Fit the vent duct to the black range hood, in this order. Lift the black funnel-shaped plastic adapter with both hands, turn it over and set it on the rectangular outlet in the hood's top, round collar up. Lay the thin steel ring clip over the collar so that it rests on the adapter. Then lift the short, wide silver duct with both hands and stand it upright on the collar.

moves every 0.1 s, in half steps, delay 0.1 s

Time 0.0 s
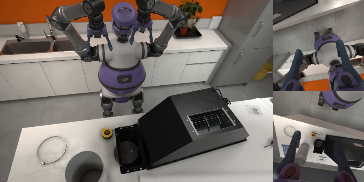C551 R461635426500600500599500516100e404618469 L515635446500600500401500484100e571618490

hold
R500494500 L500494500
R500480500e500482500 L500480500e500482500
R500466500e500464500 L500466500e500464500
R500460500e500458500 L500460500e500458500
R500462500e497460500 L500462500e502460499
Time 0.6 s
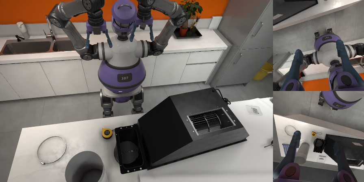C551 R461628426500600500599500516100e405612469 L515628446500600500401500484100e570612490

R500474500e497468500 L500474500e503468500
hold
hold
hold
L500498500
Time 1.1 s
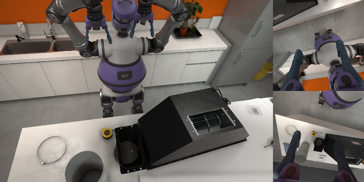C551 R461625426500600500599500516100e404608469 L515625446500600500401500484100e571608490

hold
R502504493499502498500 L502506496497498500500
R510524474498510491500e481514474 L505524481486492501500
R518548452496518483500e463530451 L508546462473486501500
R523570430491524473500e448544442 L508570442461478503500e557520495
R523584420489528468500e439550447 L506584431455472508500e573538467
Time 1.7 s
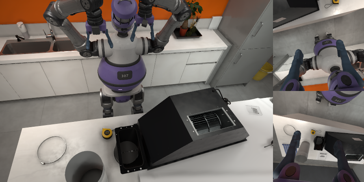C551 R464633419509600497599491507100e397614460 L517632440500599485403497476100e578610491

R518590421490528465500e433558449 L502590423453468512500e566542457
R514592425488528466460e433560462 L497590423453466515460e543530473
R506594428487526464460e436556478 L490590424455468518460e519514492
R500594433487524464460e437556489 L485590424457468520460
R497594438485522466500e438558493 L484594423459466523500
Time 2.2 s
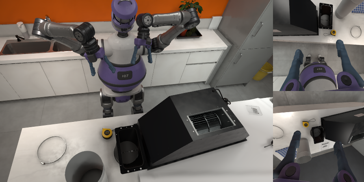C551 R468658398538591481590459484095e380629451 L516658419499583445416469455095e588616485

R496598441485518466460e441560494 L484596423459466526460
R494600445485516463476e444564494 L484596423459466526476
R493600449485514463500e448566496 L482598427460466527500e424502441
R492602452485512463500e451580491 L483600431461466529500
R495604455484510461500e453600484 L486602434461466529500
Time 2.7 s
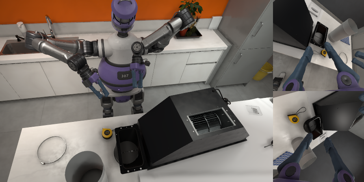C551 R466685383561570462568430479036e366648448 L511685399505557418444433450036e570617471

R497604461483508460500e459604487 L488602438459468528500
R498602468483504460500e473596489 L489600445459468528500
R503594475485500463500e484580487 L493592459462472526500
R506588479487500464500e498564478 L498588468463474525500
R515590483487496462500 L504590476462474523500
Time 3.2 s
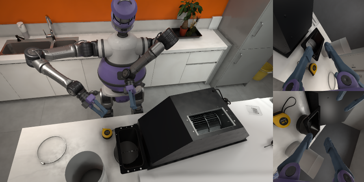C551 R467713373579538452536408487036e360672444 L508712385518528406477408468036e547639446

R520594486487492459500 L509596485461476521500
R524588491489490460500 L511590494464478519500e455628451
R525574496490490465500e540576457 L514576504469482515500e483622463
R521550501491492473500e528570475 L515554509478488510500e494588479
R508524504496496488500e512534490 L508526507
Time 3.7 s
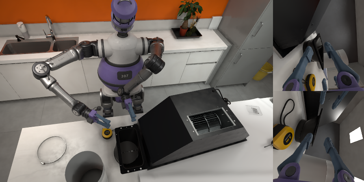C551 R473736371590503457503400499036e370689432 L510736383535502406499400497036e538671435

R501504502e502506499
Re498500501 L500496500500500500500
L500498500
R505500496 L502502493
R517498489 L506498479
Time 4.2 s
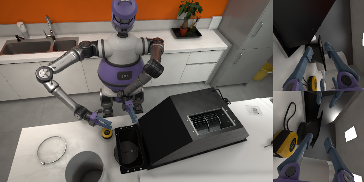C551 R473738371590500457500400500036e370690432 L511737383536500407500400500036e538672435

R529500485 L510498471
R533500484 L510500468e523510494
R529500482 L512500467e529520492
R527500483 L512500467
R527500486 L509500472
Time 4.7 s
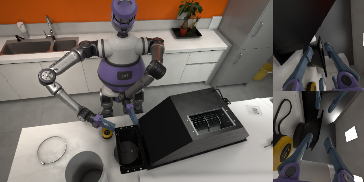C551 R481737367591500457500400500036e377692427 L514737375536500407500400500036e543674433

R521500488 L508500478
R514500491 L506500485
hold
hold
R498500501500500500464 L498500501500500500464
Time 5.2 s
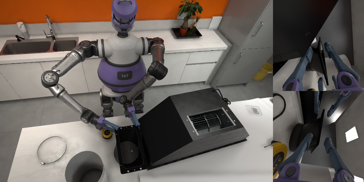C551 R485737365590500457500400500036e380692425 L515737370536500407500400500036e544674433

hold
L500500500
hold
hold
hold
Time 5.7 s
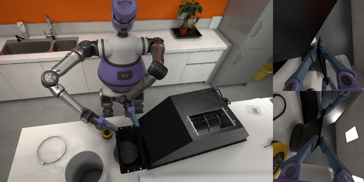C551 R485737365590500457500400500002e379692425 L515737370536500407500400500002e544674433

hold
hold
R491480505509502498500 L491478505507502499500
R482458512519504498500 L482454507517504499500
R475436517526506500500 L476432509527506499500
R474424519531508500500 L476418509532508498500
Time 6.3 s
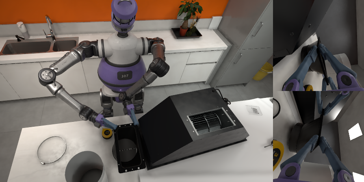C551 R481729367589505455498401487002e373687429 L512728371533512406499401487002e547663435

R477422516533508499500 L478414505534508498500
R482426509533508499500 L483418498534510498500
R488430504533508499500e479456525 L488424492534510498500e528460519
R494434502533508499500 L494430487536510500500e540448530
R502440499533508499500 L502436483536510500500
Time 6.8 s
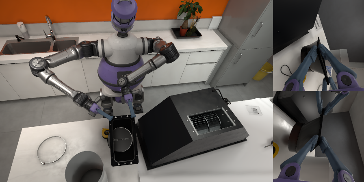C551 R477709369585520451494411454002e365674437 L508707371525543413495411454002e559644443

R507442497534508501500 L508438478533510499500
R511448488534508501500 L511448473534510501500
R516454485532508502500 L515454467536510500500
R518462481534508501500 L517464463533510499500
R522468477533508499500 L521472462533510499500
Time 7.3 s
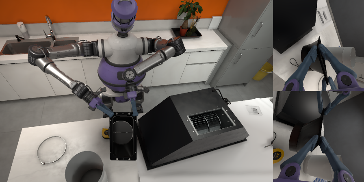C551 R480696365580537453489432428002e373654437 L511693363518570431489432428002e566640446

R527476476533508499500 L525482461536510500500
R528486475534508501500 L527494460536510500500
R527500473534508498500 L526506459533508499500
R524512476534506498500 L521518462532508498500
R515522483529504497500 L513528472529506497500
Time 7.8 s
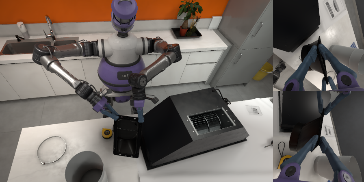C551 R487694358576552462482460410002e384650430 L518692353512590457482460410002e559650440

R505528491524504498500 L505534483524504498500
R496530498519502498500 L496536495519502498500
R493526503513502497500 L493532501514502499500
R494514502 L493518501
R498502501502500499500 L498504501502500499500
